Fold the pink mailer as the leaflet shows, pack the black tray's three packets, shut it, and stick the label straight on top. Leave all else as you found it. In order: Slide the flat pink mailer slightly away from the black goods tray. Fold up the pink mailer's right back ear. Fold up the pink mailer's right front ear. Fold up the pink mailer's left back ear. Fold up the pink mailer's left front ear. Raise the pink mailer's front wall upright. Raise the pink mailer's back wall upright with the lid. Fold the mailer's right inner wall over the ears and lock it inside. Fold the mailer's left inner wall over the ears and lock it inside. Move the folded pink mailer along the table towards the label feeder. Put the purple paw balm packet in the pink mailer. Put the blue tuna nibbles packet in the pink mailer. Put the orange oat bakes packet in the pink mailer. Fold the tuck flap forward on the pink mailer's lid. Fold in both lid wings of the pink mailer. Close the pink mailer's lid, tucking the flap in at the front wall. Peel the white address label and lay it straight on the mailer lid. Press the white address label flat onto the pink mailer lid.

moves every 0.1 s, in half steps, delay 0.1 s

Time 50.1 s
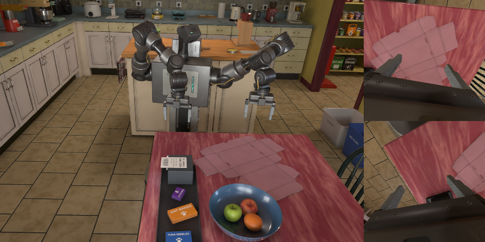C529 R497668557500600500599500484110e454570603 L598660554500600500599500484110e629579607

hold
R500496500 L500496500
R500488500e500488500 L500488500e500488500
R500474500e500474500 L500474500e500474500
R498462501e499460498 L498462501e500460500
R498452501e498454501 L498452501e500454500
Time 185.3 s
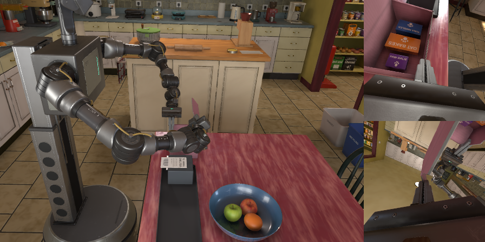C529 R519652538501499600423564501002e455633445 L489695576500567425400500500002e462611672

R495510499498502457500
R495510499498502457500
R495510499498502457500
R497512499498502457500
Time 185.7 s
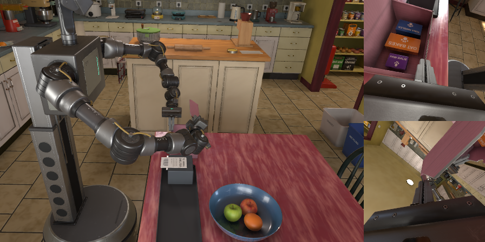C529 R518653538500500600444583501002e455632443 L489695576500567425400500500002e462611672

R497512499498502457500
R497512499498500457500
R497512499498500457500
R499512498498502457500
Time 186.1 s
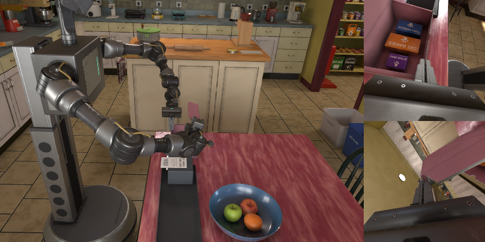C529 R517655538500500600470595500002e455631443 L489695576500567425400500500002e462611672

R500512500499502459500
R502512499499502459500
R502514499499502459500
R502514499498502457500
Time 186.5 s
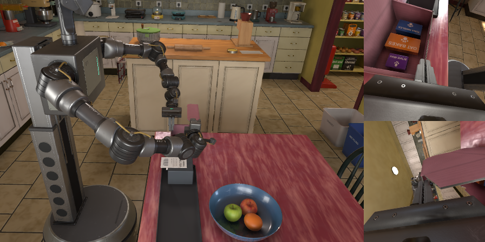C529 R516657538500500600498600500002e455631443 L489695576500566425400500500002e462611672

R503514498498502457500
R504512500499502459500
R504512500499502459500
R504512500499502459500
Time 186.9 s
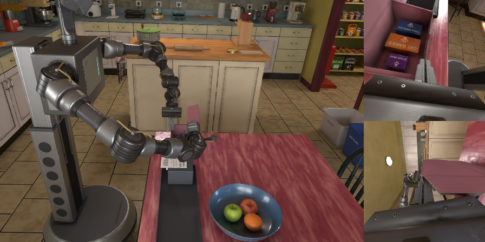C529 R517660538500500600526597500002e456631444 L489695576500566425400500500002e462611672

R506512499499502459500
R506512499499502459500
R509512499499502459500
R509512499499502459500
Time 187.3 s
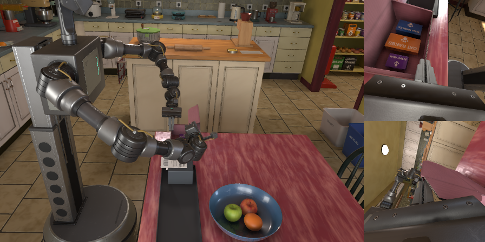C529 R517662538500500600552585500002e456631446 L489695576500566425400500500002e462611672

R509510499499502459500
R509510499499502459500
R509508499499502463500
R504504500498500489500
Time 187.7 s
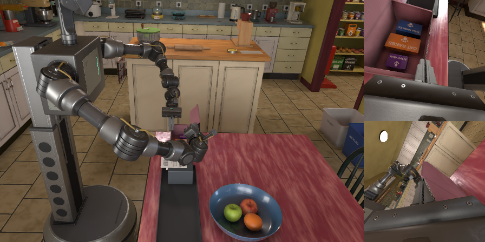C529 R519663538500500600574567500002e458631448 L489695576500566425400500500002e462611672

R499500498500500516510
R497498499501500522508
hold
hold
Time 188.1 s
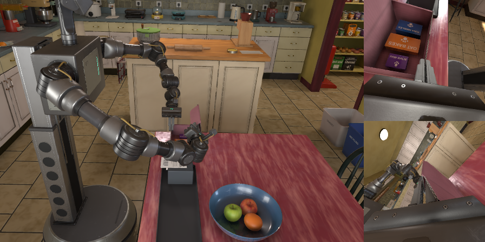C529 R519663538500500600573568500010e458631448 L489695576500566425400500500002e462611672

R500502496499500503500
R497500471498500513500
R495498447499500522500 L498502501503502501528
R497498451499500519500
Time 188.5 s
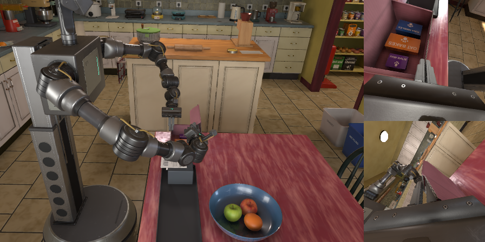C529 R519663537500500600571571500010e457631447 L489695576500566425400500500002e462611672

L500500500
R499498498
R500498496500500500535 L502496503500500500514
R501500458499500491500 L501484518
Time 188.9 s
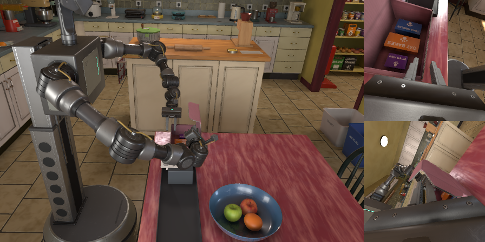C529 R518663531501500600564576500009e455631443 L488695576499567426400500501030e462610672

R502502416499500482500 L500468532
R501502402492498475500 L500458544
R499500419485494474500 L499456547e477460539
R500494456475488477500 L506456545503500501500e484456528
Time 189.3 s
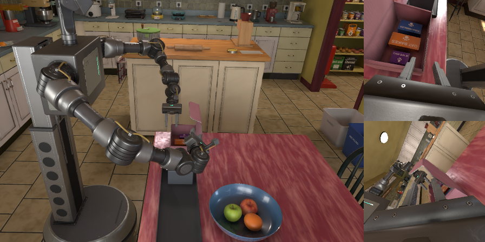C529 R519664518500502600572570498042e453629439 L488690582499567426400500501044e459606676

R501494486468486484500 L511456542507500500500
R501492502464486486500 L519458533514500501500
R501494502464486486500 L524462525519500501500
R500492500466486485500 L528464516522500501500
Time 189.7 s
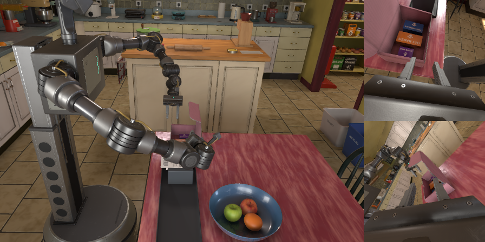C529 R519662513494521598580559492044e457615437 L490682590499571429400500501044e457597681

R502492499463486484500 L527466514522500501500
R502492499463486484500 L529466513522500501500
R502490499464484486500 L528468516522502501500
R501492497464486486500 L528468516523502500500
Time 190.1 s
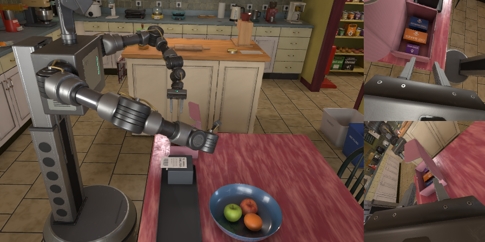C529 R519661512488544589587547488044e461598441 L496675593499580440400499501044e460588677

R502492496464486486500 L527466514522500499500
R502492496463486484500e513430539 L527464514522500499500
R503488498463484484500e511434542 L527466514522500501500
R503488498464486486500e509438543 L528466516522500501500e512450453
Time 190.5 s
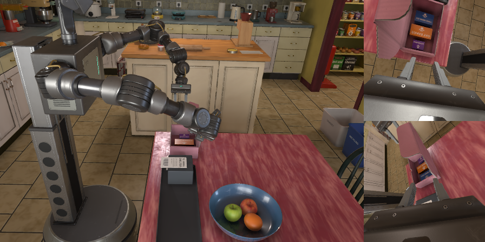C529 R520659512486565575593535486044e465583448 L501668596498588452400499501044e462578670

R505488497464486486500e509438548 L528466516522500501500e511450452
R504490495464486486500e508444549 L528464516523500500500e511460455
R504490495466486485500e505450548 L526468513522500501500e512476461
R501492497478490490500 L516478507514502501500e508488474
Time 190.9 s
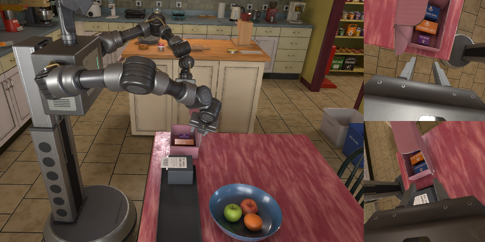C529 R521657511487582556597523489044e466572456 L507662600497594466400497501044e465569662

R499496498491496496500 L506492503
hold
L500500500
hold
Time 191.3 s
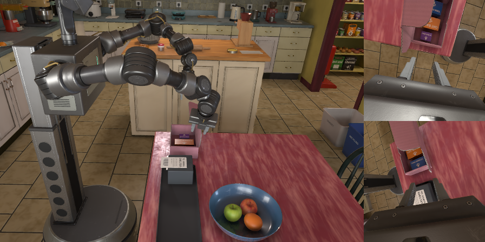C529 R521656511489588547598517491044e466568460 L509659601497596472400497501044e466568658

hold
hold
L497500499
R497500499
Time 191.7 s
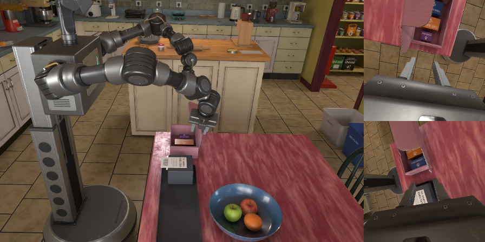C529 R521656511489588547598517491044e466568460 L509659601497596472400497501044e466568659

hold
hold
hold
R502494499485494495500 L516488504509500499500
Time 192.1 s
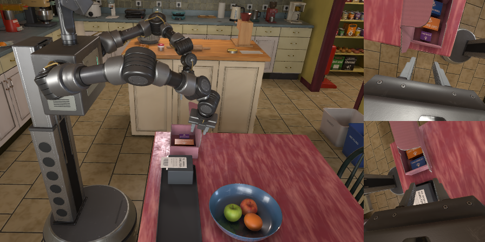C529 R520656511489588547598517491044e466568460 L508659601497596472400497501044e466568659

R505490497472490488500e504468542 L533480509516500500500
R507484496466486485500e502462552 L550480506516500500500
R506490499466486485500e504472551 L556496500510500501500
R513508522471488489500e513496562 L561508494504500500500
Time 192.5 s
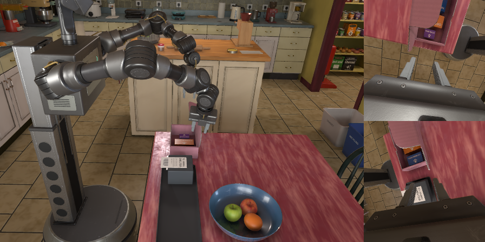C529 R521655510492594534599510494044e467563466 L514656602496598479400497501044e468565652

R517526548480492493500e523524563 L558514492502500499500e523532452
R514528543 L536512495e516530472
R508512521496500498500 L517504497e507514489
R501500502499500498500
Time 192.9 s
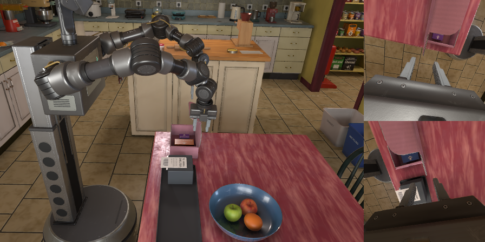C529 R524658516496598520600504499044e470565477 L524658601496598481400496501044e472570642

L496496498
hold
hold
hold
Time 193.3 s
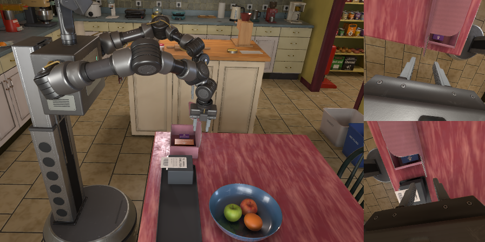C529 R523658517497598519600503499044e470565478 L524658600497598481400497501044e472570642

R502502499 L503502501
hold
hold
hold
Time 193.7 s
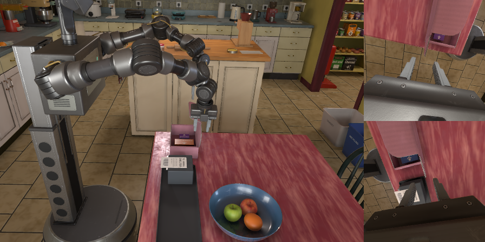C529 R524658517497598519600503499044e470565478 L525658601497598481400497501044e472570641

hold
R507534505499498503479e513540511 L500534493500498504480
R512566509499496505500e523572524 L500566484501496506500
R509578511500498507500e523578524 L499578482
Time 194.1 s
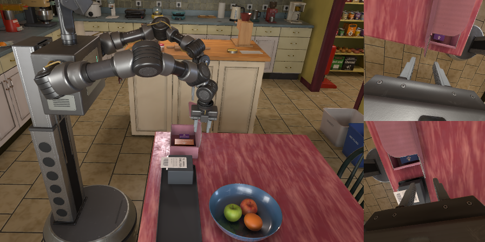C529 R524661517496598519600504500044e471567478 L524662600495598481400495500044e473571641

R505558509e513554511 L502558487
R499530505e506530499 L497530495
hold
hold
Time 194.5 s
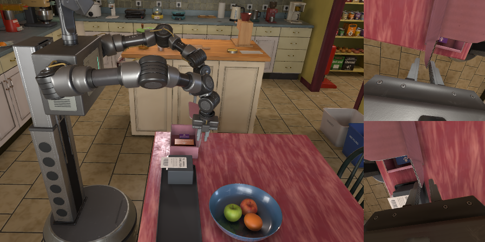C529 R526672519493598519600507501023e474579481 L525672598494598481400494499024e475579638

R499500498500500500477 L500500500500500500476
hold
hold
hold
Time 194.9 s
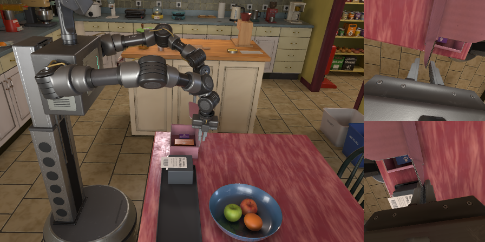C529 R526672518493598519600507501003e474579481 L525672598494598481400494499017e475579638

R498498501
hold
R498500501500502500500 L497498499500498500500
R489500502499516498500 L490498499499484498500
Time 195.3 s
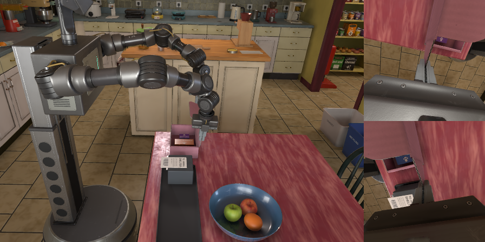C529 R525672518494598519600506501002e474579481 L524672598494598481400494499002e475579638

R480498502498530497500 L482498497501468497500
R474498503499540494500 L475498496501458495500
R475500505499542494500 L474498495500458496500
R476500507501544495500 L475500494500456496500
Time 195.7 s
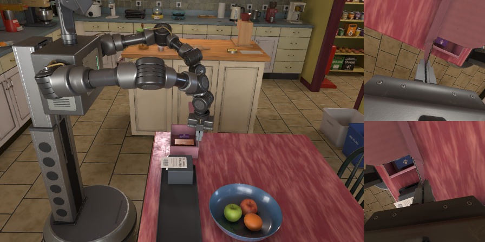C529 R522672519500598518598503480002e473578475 L521672597501598482402497478002e474579643

R477500509501544495500 L476502491500456496500
R477502511501542495500 L478502490499456494500
R478502513501542495500 L477502488499458494500
R478502513502542496500 L479502487498458497500
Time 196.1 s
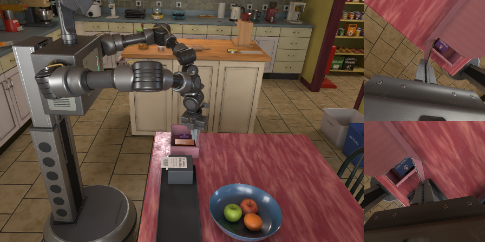C529 R517672520510598516588499453002e471579468 L517672596510598484413501451002e472580650

R479502515502544496500 L479502484498458497500
R480504517501544495500 L479502484497458495500
R480504517501542495500 L480502482497458495500
R482504517503542494500 L480504482497458495500
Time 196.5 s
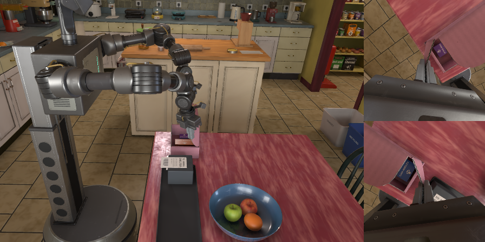C529 R513672523518597513568497427002e471581466 L512673593519597488433503426002e472582652

R485504518504542495500 L483504480497458495500
R486504520504542495500 L483504480497458495500e506498478
R486504520504542495500e507500524 L486504480495458496500e506502475
R487504521504542495500e507500528 L488504479495458496500e507502473
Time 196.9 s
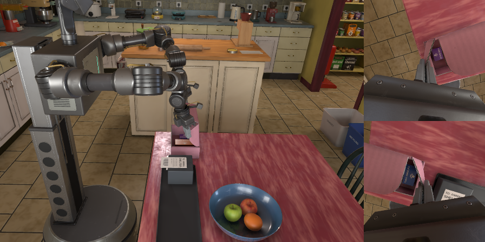C529 R510673526524597509547497412002e472582467 L510673590525597492454504411002e473583649

R489504520504542495500 L488504479495458496500
R490504522504542495500 L490504478495458496500
R492504521504544495500 L491504477495456496500
R493504520504544495500 L493504476494456494500
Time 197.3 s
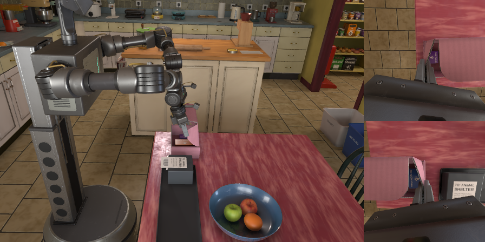C529 R508673530529595504520498402002e473582472 L508674587529596497482502402002e474583644

R493506520505540493500 L492506479495460491500
R489512513503526482500 L487514486496474481500
R481520504501510469500 L482522492498490469500e505508474
R477526500498502462500 L477528500500500461500e506502462
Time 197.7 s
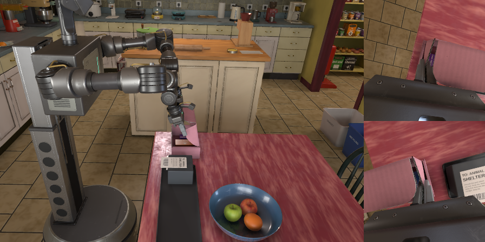C529 R507675533539592500497501400002e474585478 L506675583538592501505499400002e476585637

R477528500497500460500 L478530501500502461500e507510449
R480530498497496463500 L481530504503504461500e508528442
R486528496495492464500e505522557 L484530505504508463500e507528429
R489528493490488464500e503516577 L486532508507512464500e503526410
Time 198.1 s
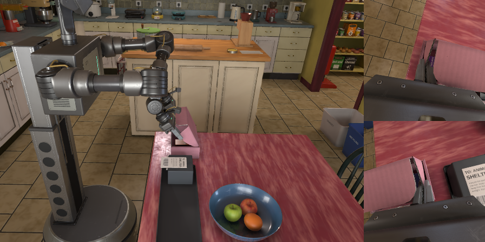C529 R502680532562579501499501400002e475590483 L502680583562579501503499400002e477587629

R489526493490488467500e501514592 L488528507509512467500e496526394
R494516497492492479500e500514567 L493518504507508480500e496520421
Re499506533
L500504500502502499500
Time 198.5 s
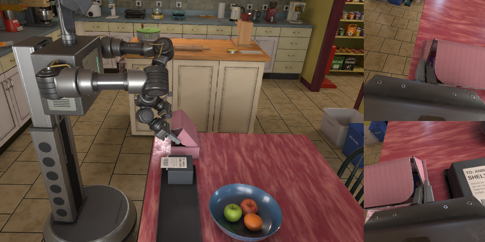C529 R500685532575566502506497400002e476594497 L500685584575566500497503400002e478592611

hold
R502500499
L500500500500500500500
hold
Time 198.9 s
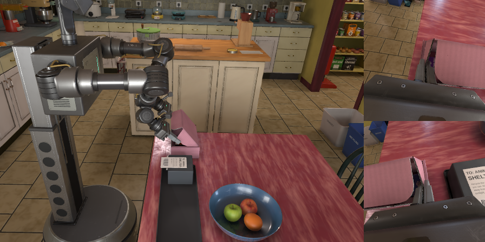C529 R501685532575566502506496400002e475594498 L500685584575566500497504400002e477592610

hold
hold
L500500500500500500510
hold
hold
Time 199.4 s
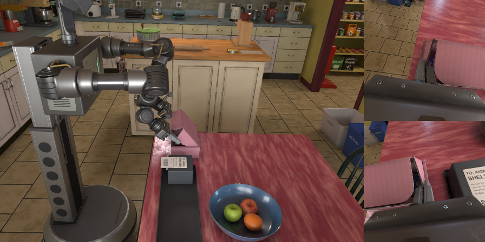C529 R501685532575566502506496400002e475593498 L500685584575566501497504400002e477592610

hold
hold
hold
L490500499498500501500e497494488
L464500498498500504500e492492463
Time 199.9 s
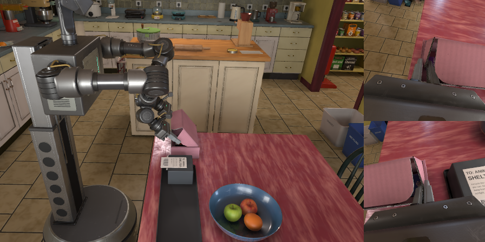C529 R501685531575566502506497400002e476593497 L500685584575566500497504400012e477592610

L448500498495500507500e491492461
L450498501493500511500
L469496518490498515500
L490484543484496521500
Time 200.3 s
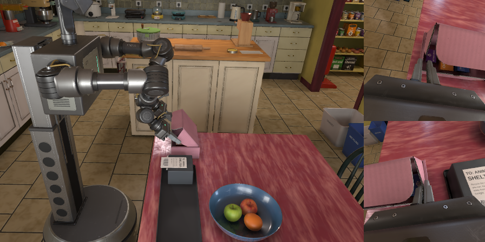C529 R501685531575566502506496400002e475594498 L492685584572569498497501400012e477591605

L510478557477496525500
L544460544476498526500
L573442522478502526500
L591430500480504525500e453460638
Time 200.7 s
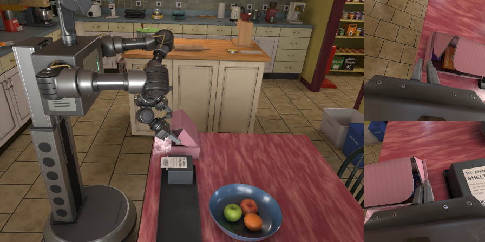C529 R501685531575566502506496400002e476593498 L493681592561579491501488401012e476586640

L591430493481506527500e462458585
L584438486481506527500
L573452478480506530500
L551474461479508531500
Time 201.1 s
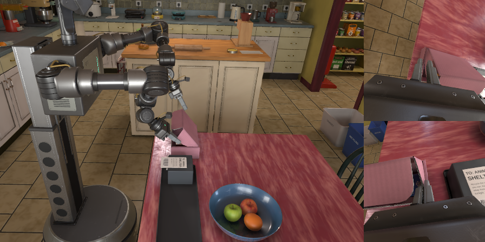C529 R501685531575566502506496400002e475593498 L510668592546586479501476403012e468578660

L528494444480512533500
L513508430480512533500
L508512419483512531488
L499520408489508520500
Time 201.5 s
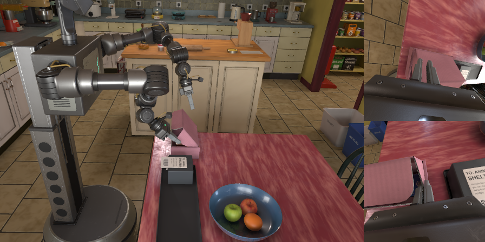C529 R501685532575566502506496400002e475593498 L518665582525590465501463407012e470580656

L493526397494504510500e528526417
L485530400e523522420
L483530415498500501500e516520433
L480526449
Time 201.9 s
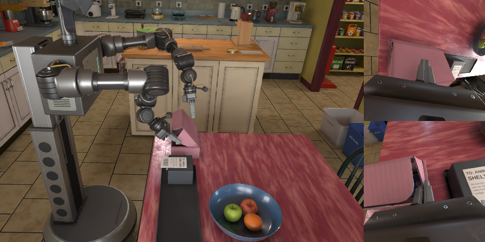C529 R501685532575566502506496400002e475593498 L517670564514590459502458409000e475585641

L481522479
hold
hold
hold
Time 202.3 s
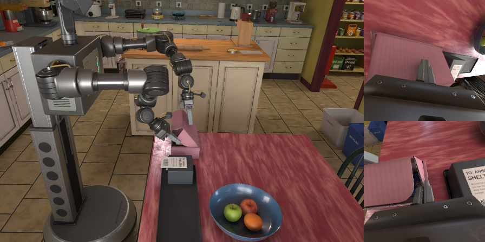C529 R501685531575566502506496400002e475593498 L514674557515590459502458409000e476588637

R500500500499500498510
hold
hold
hold
